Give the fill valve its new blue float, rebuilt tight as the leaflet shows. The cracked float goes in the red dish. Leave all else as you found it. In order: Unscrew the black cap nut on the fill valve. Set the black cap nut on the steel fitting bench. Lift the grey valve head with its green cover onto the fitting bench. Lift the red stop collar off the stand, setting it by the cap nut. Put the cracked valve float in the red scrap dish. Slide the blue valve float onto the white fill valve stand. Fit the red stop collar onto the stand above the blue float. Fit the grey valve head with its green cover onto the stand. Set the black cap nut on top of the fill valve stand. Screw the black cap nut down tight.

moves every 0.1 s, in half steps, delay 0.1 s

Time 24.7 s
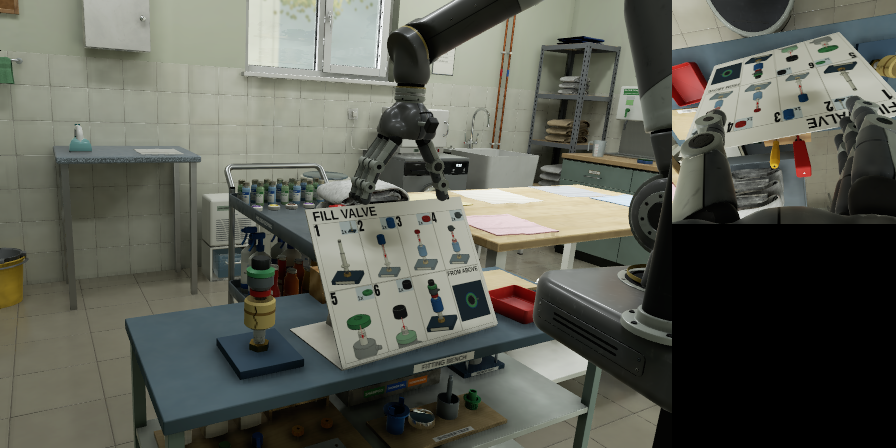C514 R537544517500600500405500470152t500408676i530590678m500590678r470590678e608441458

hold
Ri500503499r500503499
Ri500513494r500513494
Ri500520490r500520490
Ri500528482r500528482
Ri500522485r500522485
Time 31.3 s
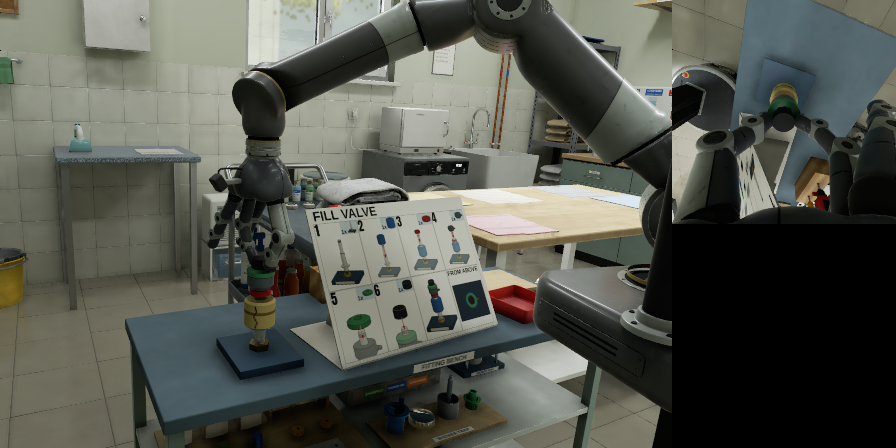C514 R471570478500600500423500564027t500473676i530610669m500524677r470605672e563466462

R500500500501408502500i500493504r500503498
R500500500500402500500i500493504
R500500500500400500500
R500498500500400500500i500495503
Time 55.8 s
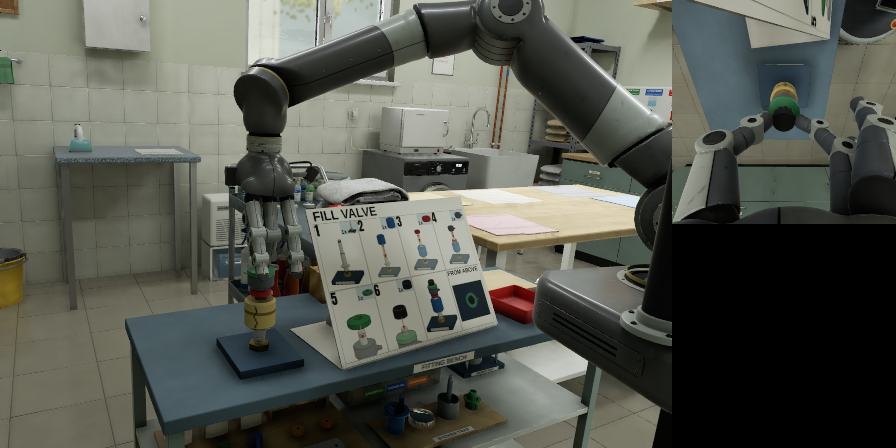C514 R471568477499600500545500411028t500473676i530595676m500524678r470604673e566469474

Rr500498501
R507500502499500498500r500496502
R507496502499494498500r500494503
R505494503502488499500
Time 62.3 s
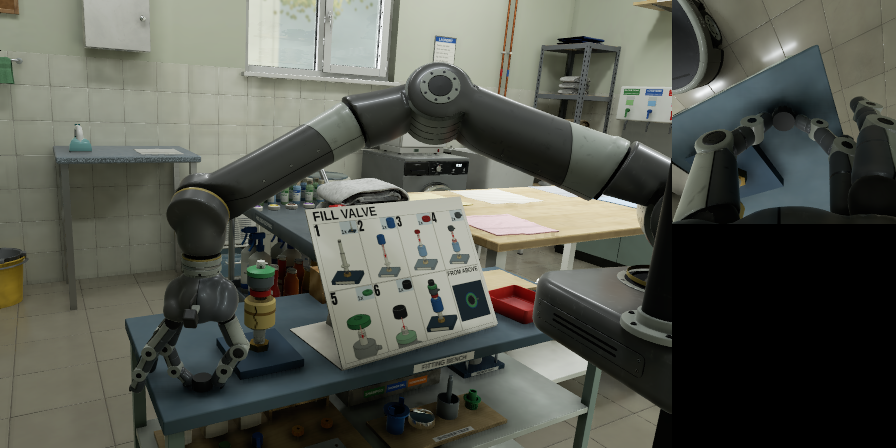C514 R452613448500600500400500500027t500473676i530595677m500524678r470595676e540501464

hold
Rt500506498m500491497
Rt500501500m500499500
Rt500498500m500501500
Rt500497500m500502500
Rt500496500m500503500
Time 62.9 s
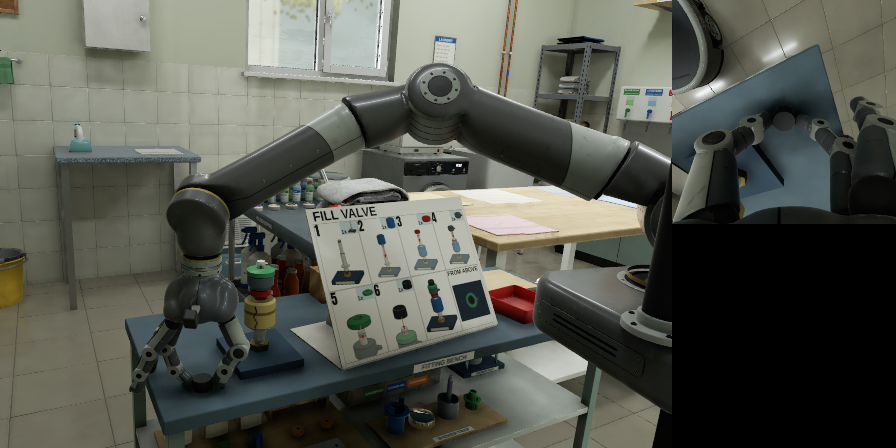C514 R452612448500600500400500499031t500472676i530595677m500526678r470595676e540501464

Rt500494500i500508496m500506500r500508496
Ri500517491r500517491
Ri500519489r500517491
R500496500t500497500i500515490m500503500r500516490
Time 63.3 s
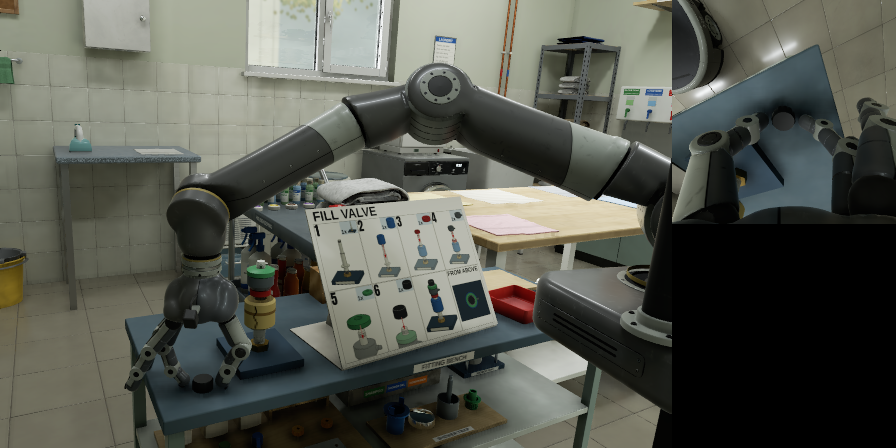C514 R452612448500600500400500499042t500466676i530609669m500532678r470609669e540501464

R500486500t500490500i500510492m500511500r500514489
R500470500t500490500i500510492r500511491
R500450500i500508493
R501432502i500506495r500504497
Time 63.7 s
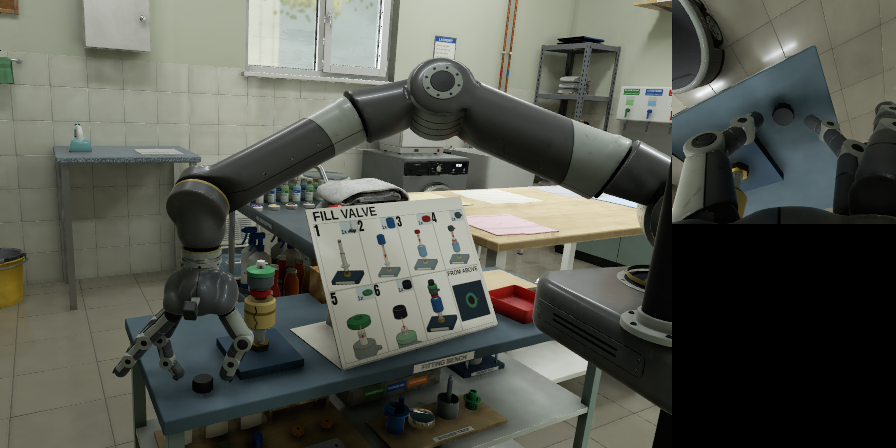C514 R452606448500600500400500500061t500457676i530622659m500541678r470623659e542497463

R504418505e521460506
R507408508r500501499
R511404515
R517406520
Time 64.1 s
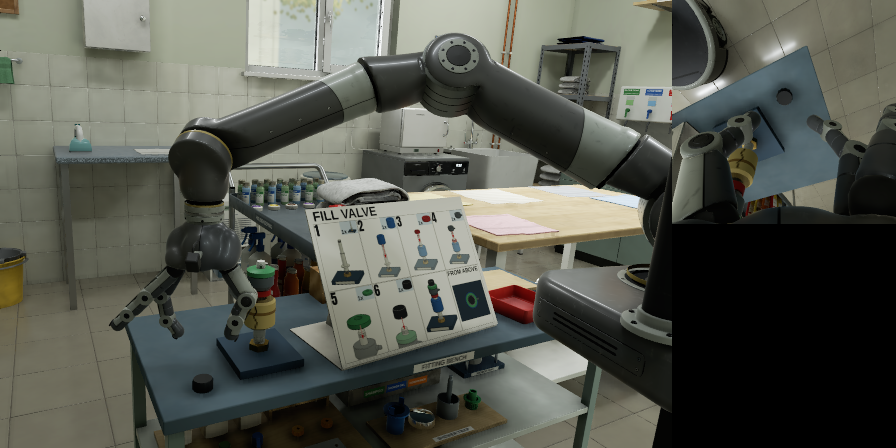C514 R453586451499600501400499499063t500456676i530625657m500542678r470623658e547487464

R522412531499502498500r500503498
R528420542
R535430552499502498500r500502498
R541440563499502498500
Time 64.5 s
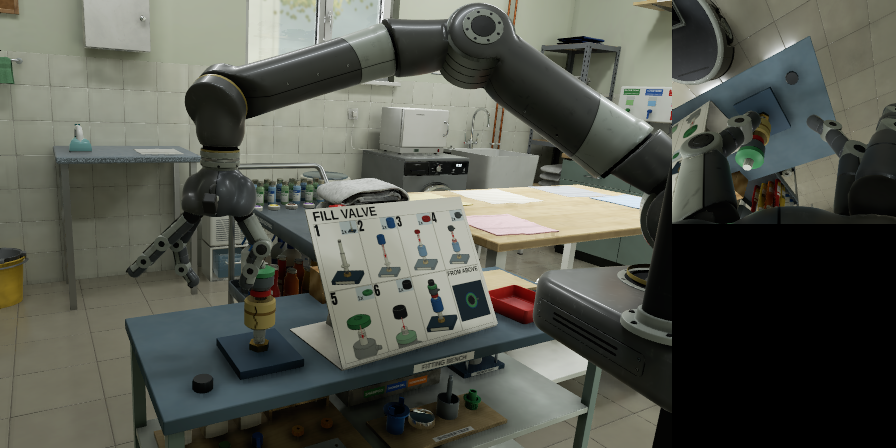C514 R458570457499600500400499500063t500456676i530625657m500542678r470624657e553478466

R544450568499504498500
R547460569
R539478559500502500500
R531496547500502500500e527490525
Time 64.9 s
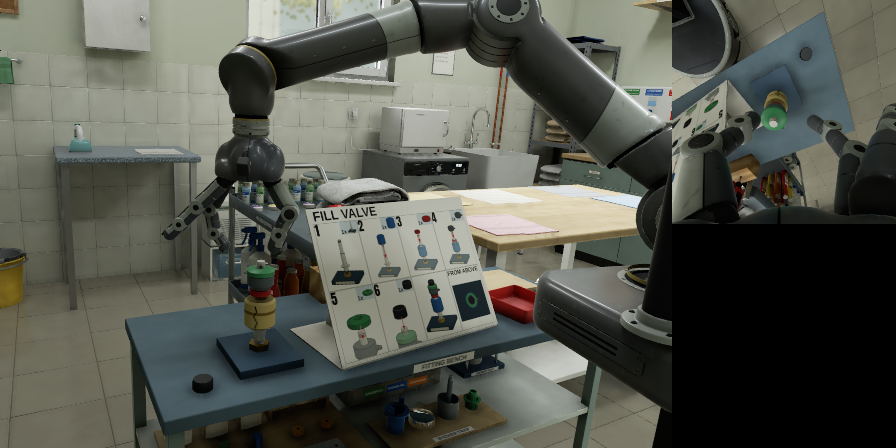C514 R468560472499600500400499502063t500456676i530625657m500542678r470625657e564469471

R520514529
R509524516
R503518503
hold
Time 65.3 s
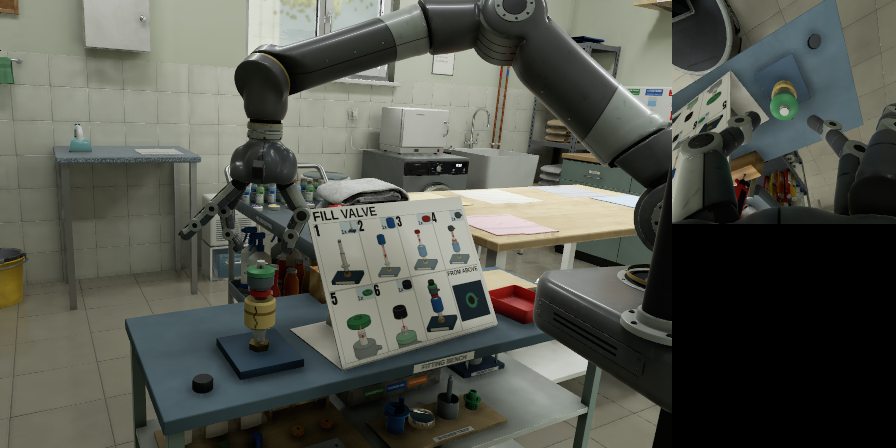C514 R472563478499600500400499503063t500456676i530625657m500542678r470625657e568468475

hold
R501500502
hold
hold
R500514500
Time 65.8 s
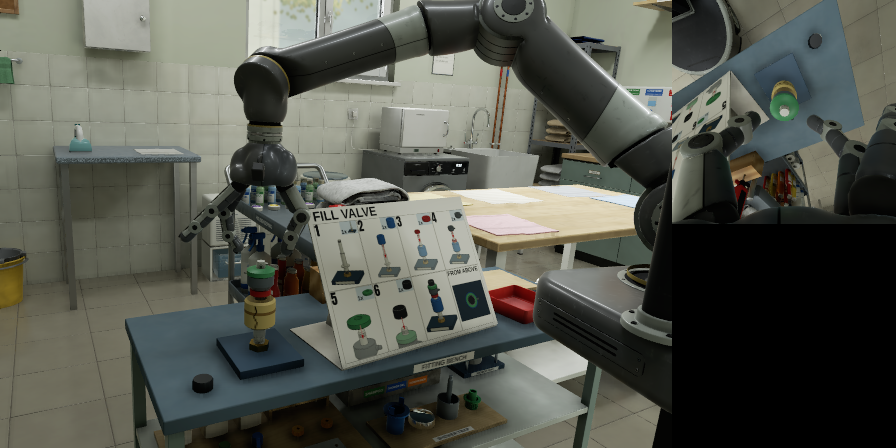C514 R472564478500600500400500503063t500456676i530625657m500542678r470625657e567469475

R500532500
R500546500499500498500
R500550500
R499544498
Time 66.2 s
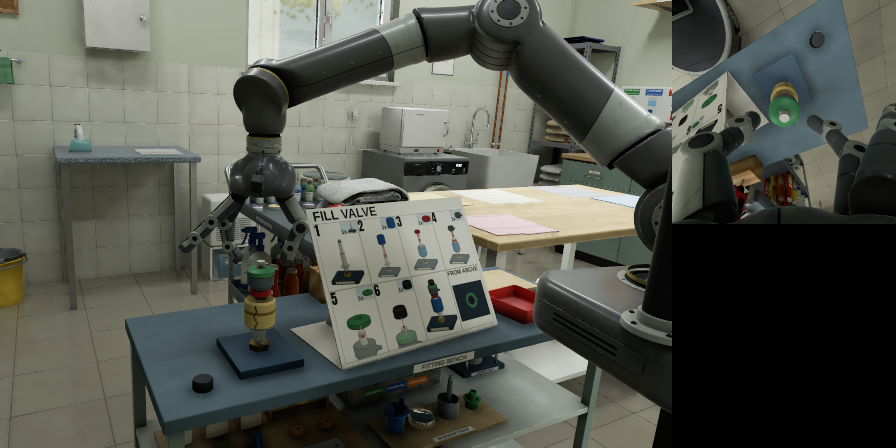C514 R472571478501600500400501503063t500456676i530625657m500542678r470625657e565472477

R499532498t500504500m500495500
R500522500t500505500
R503516501t500505500m500495500
Rt500505500m500495500
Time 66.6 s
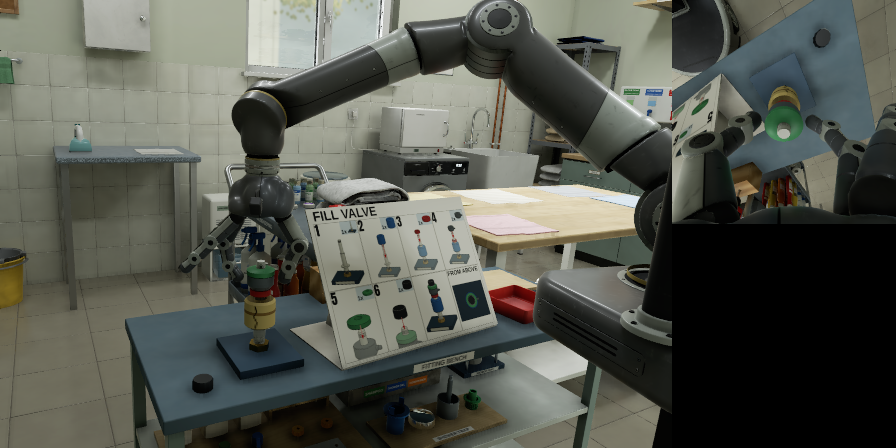C514 R472578478501600500400501503058t500458676i530625657m500539678r470625657e564474477

R500500500t500505500m500494500
Rt500505500m500494500
Rt500505500m500494500
Rt500505500m500499500
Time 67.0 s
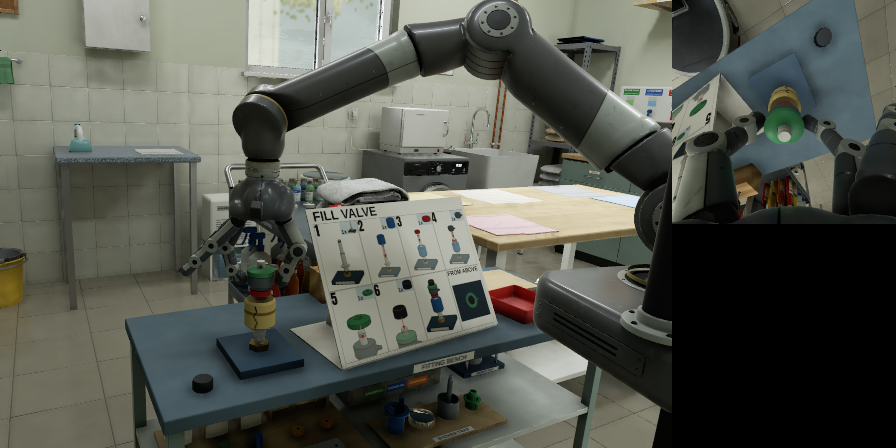C514 R472579478500600500400500503047t500463676i530625657m500534678r470625657e564474478

Rt500501499m500498499
Rt500504499i500498501m500492498r500498502
Rt500507498i500494505m500485496r500493506
Rt500510497i500493506m500483495
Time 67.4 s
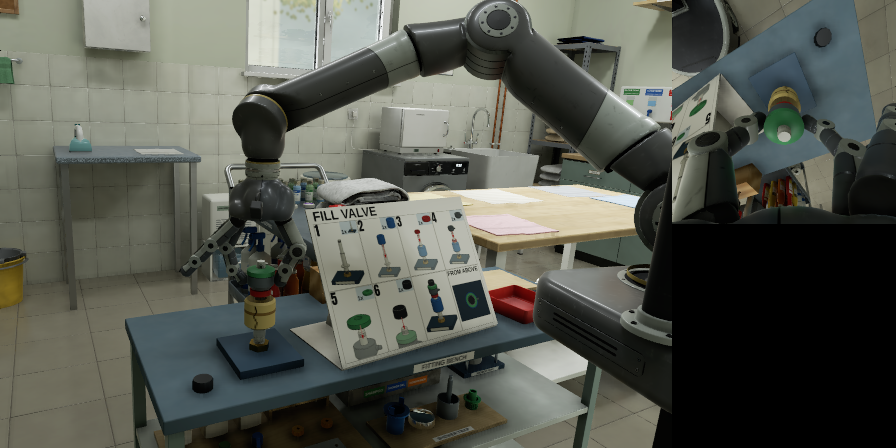C514 R472579478500600500400500503044t500465676i530623658m500532678r470624658e564474478

Ri500492506r500492506
R500496500t500510498i500492506m500484496r500492506
R500484500i500492506r500492506
R500468500i500492505r500492505
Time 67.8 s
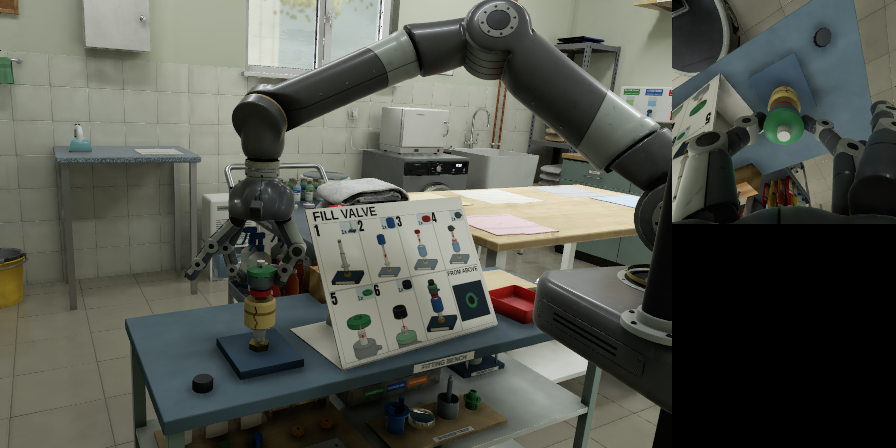C514 R471577478500600500400500503042t500465676i530613666m500531678r470613666e564474477

R502454499i500492505r500492505
R502444499i500492505r500492505
R497438499i500492505r500492505
R492442496500504500500i500492505r500492504
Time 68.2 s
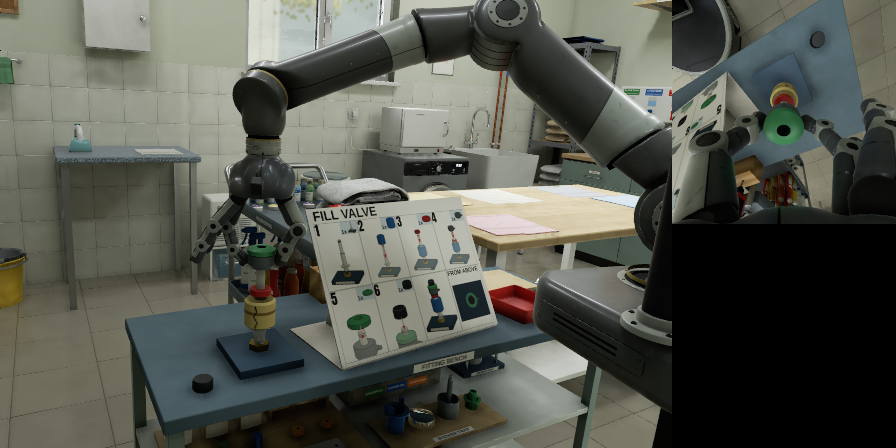C514 R471566478500600500400500503042t500465676i530604672m500531678r470603672e566469475

R474458491500510500500
R455480485500518500500
R433508479502526499500i500499500r500496501
R420532473502530499500
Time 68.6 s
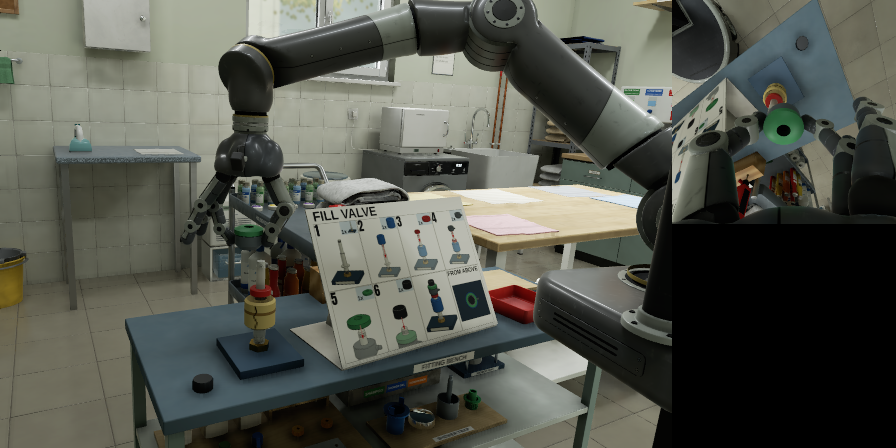C514 R464560475500600500401500514042t500465676i530598676m500531678r470598675e563471472

R422558472500530500500
R432576477500526500500i500498500e437586480
R449590485501520502500
R463598489501516502500i500497501
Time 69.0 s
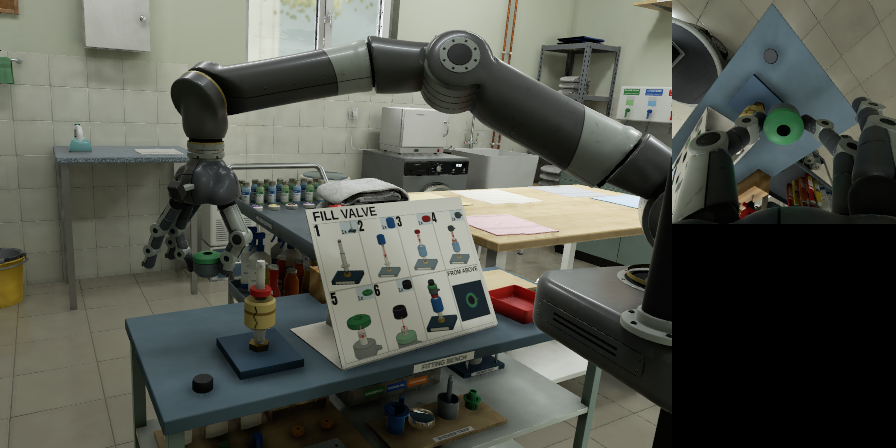C514 R448574470501600500406501534042t500465676i530596675m500531678r470594676e547488466

R474602491501510502500
R482604495501506504500
R489602499501504504500
R494592500
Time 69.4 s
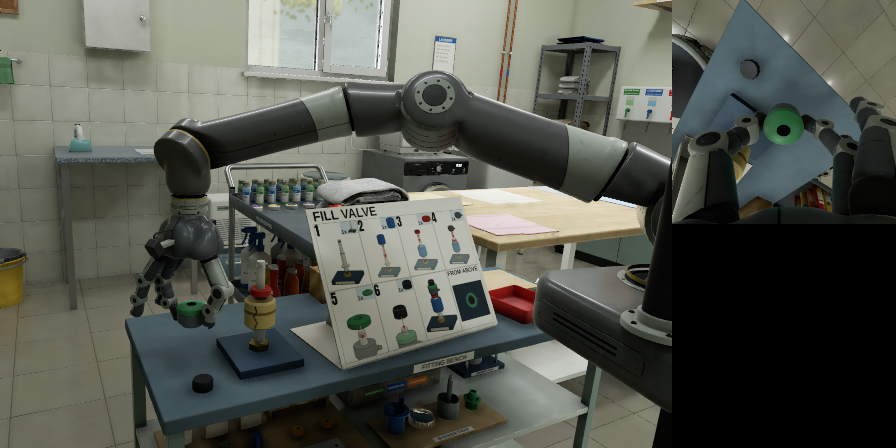C514 R443599468501600500409501542042t500465676i530594676m500531678r470594676e538506463

R498572501
R500550500
R501530502
R500520500
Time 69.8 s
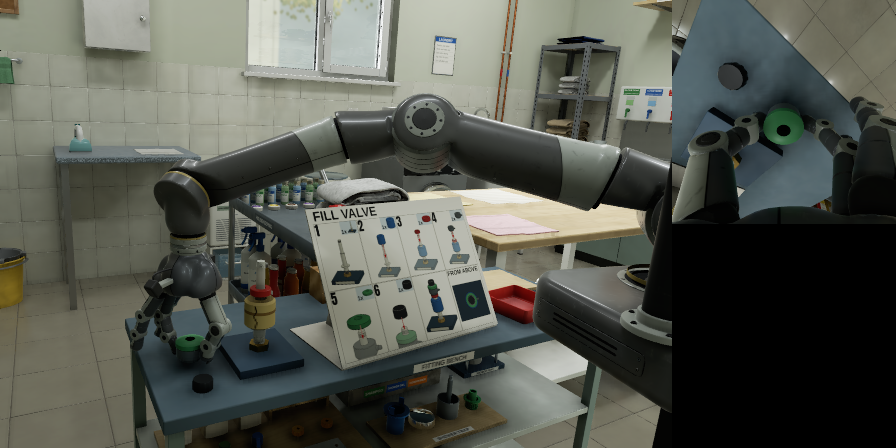C514 R442611468500600500409500542042t500465676i530594676m500531678r470594676e536513464

hold
R502502499
hold
hold
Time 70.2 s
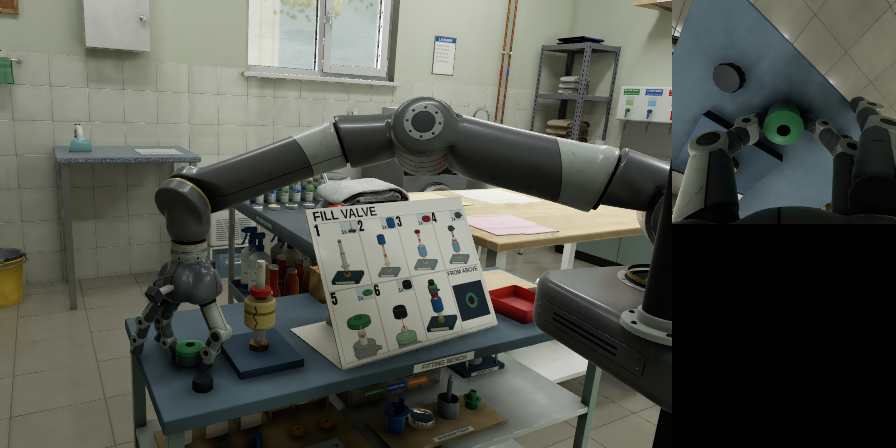C514 R442613468500600500409500542042t500465676i530594676m500531678r470594676e536513464

Rt500507498m500488497
Rt500502499m500496499
Rt500499500m500501500
Rt500498500m500502500
Rt500497500m500503500
Rt500496500m500504500
Rt500493500i500514493m500507500r500514493
Rt500495500i500517491r500517491
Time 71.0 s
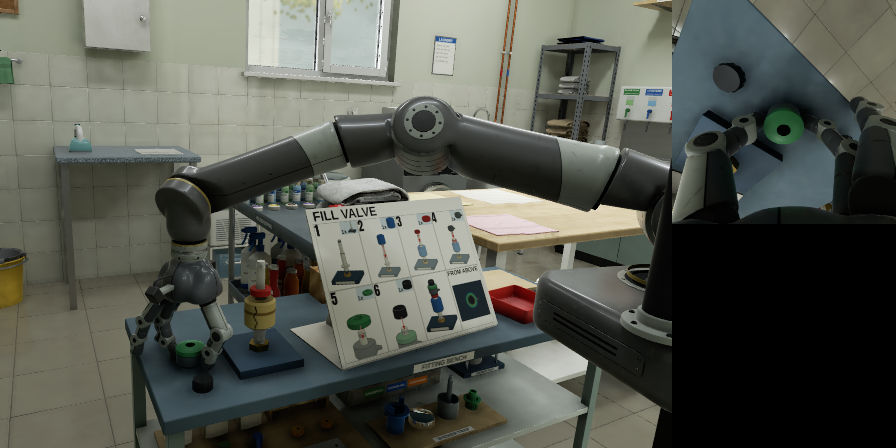C514 R442613468500600500409500542053t500461676i530597675m500537678r470597675e536513464

Ri500517490r500521488
R500490500i500516489r500515490
R500474500t500501500i500515488m500499500r500514489
R500450500i500511491m500497500
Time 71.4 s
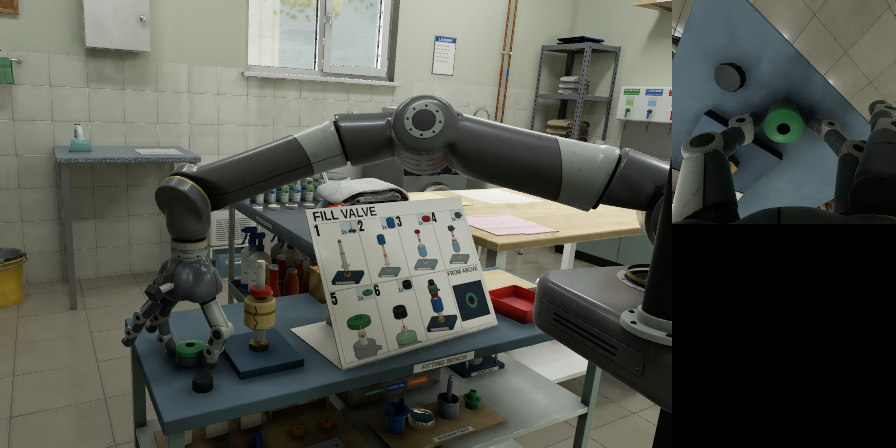C514 R442610468500600500409500542059t500458676i530619662m500540678r470619662e537512464

R501426502t500505500i500503498m500492499r500503498e511466503
R503408501500498500500t500501500i500502498m500498500r500502498
R507398502t500506499i500498502m500493498r500498502
R514394504499496498500t500501500i500501499m500501500r500501499
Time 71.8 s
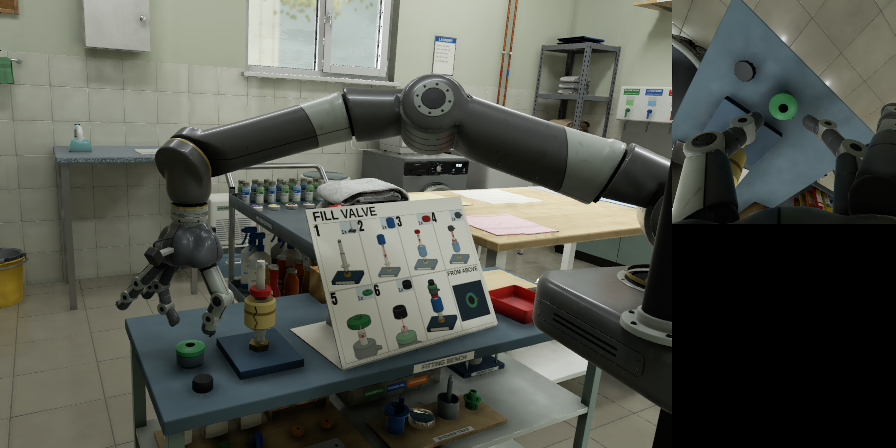C514 R443594468499600500409499541052t500460676i530623658m500535678r470623658e539505464

R523394507499492498500
R535400512499486498500m500503501
R549408516499480498500i500501499r500501499
R568424523499476498500
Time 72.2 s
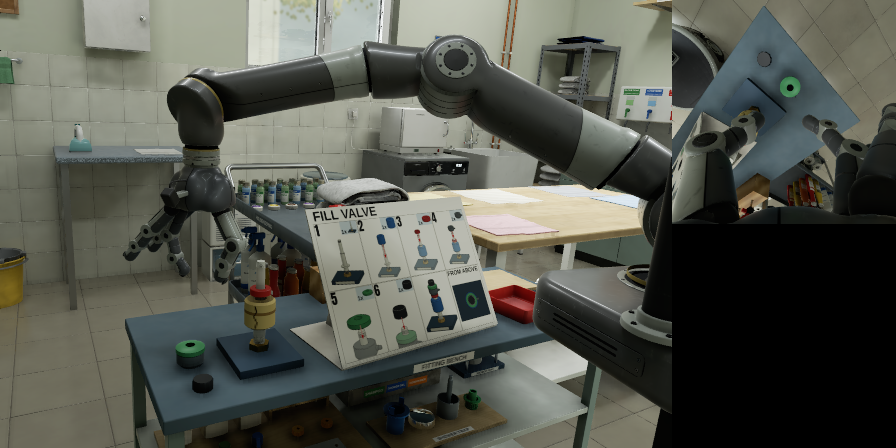C514 R450569471500600500405499531051t500461676i530624657m500536678r470624657e548486466

R584440526499470498500e575420537
R584462528499468498500
R575484527499472498500
R553506517499480498500
